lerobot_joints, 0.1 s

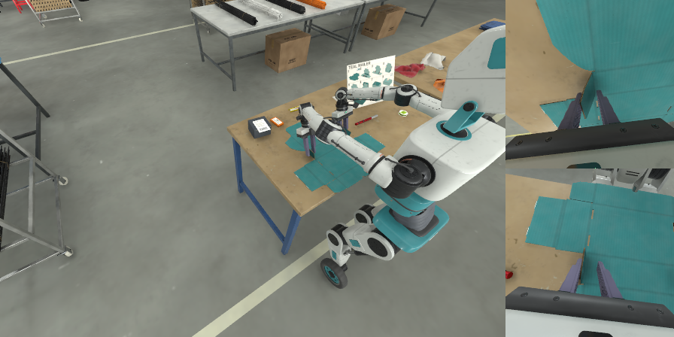R joints 86 10 -110 41 -64 95 29, 508 -147 819, -42 0 -91, -1 100 0, 36. L joints 89 5 -120 39 -54 92 28, 507 122 819, -42 -1 -91, 0 -100 0, 35. Torso joints 337. Base. Camera -32 857 1721, 53 -33 -78, -53 -85 -1
{"right_j1.pos": 86.3, "right_j2.pos": 9.7, "right_j3.pos": -110.3, "right_j4.pos": 41.2, "right_j5.pos": -64.3, "right_j6.pos": 95.4, "right_j7.pos": 28.8, "right_grip.pos": 28, "left_j1.pos": 89.1, "left_j2.pos": 5.1, "left_j3.pos": -120.4, "left_j4.pos": 39.2, "left_j5.pos": -53.5, "left_j6.pos": 92.3, "left_j7.pos": 28.4, "left_grip.pos": 27, "t1.pos": 336.6, "forward.pos": 0.0, "left.pos": 0.0, "turn_left.pos": 0.0}

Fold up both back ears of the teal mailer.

{"right_j1.pos": 86.3, "right_j2.pos": 9.9, "right_j3.pos": -110.3, "right_j4.pos": 41.3, "right_j5.pos": -64.3, "right_j6.pos": 95.5, "right_j7.pos": 28.6, "right_grip.pos": 0, "left_j1.pos": 88.9, "left_j2.pos": 4.7, "left_j3.pos": -120.3, "left_j4.pos": 38.6, "left_j5.pos": -53.5, "left_j6.pos": 92.3, "left_j7.pos": 28.4, "left_grip.pos": 0, "t1.pos": 336.5, "forward.pos": -0.2, "left.pos": 0.0, "turn_left.pos": 0.0}
